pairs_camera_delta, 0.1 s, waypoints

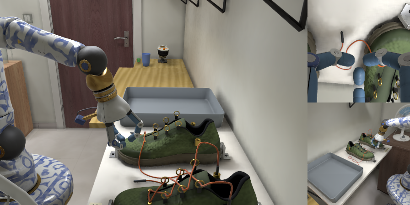R -79 116 751, 29 87 40, 31 -48 82, 16, tips 0 -16 133, 14 8 133, -14 8 133. Base. Camera 1567, 1 -93 -37

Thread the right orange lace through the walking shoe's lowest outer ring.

position x=+24 y=+34 z=-3 rotation rx=+0.0 ry=+0.7 rz=+2.4 grip=+1 thumb thumb_x=+0 thumb_y=+0 thumb_z=+0 index index_x=+0 index_y=+0 index_z=+0 middle middle_x=+0 middle_y=+0 middle_z=+0 | base forward=+1 left=+0 turn_left=+0.0
